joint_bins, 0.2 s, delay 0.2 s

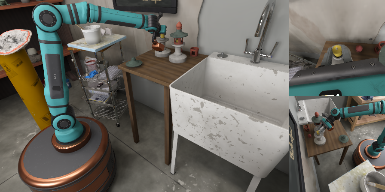R joints 17 8 98 63 39 98, 875 -118 1002, 80 35 -49, 42 -91 4, 29. Camera -43 -983 1326, 52 64 -57, 74 -67 -7

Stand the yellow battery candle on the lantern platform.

128 128 130 130 127 125 46
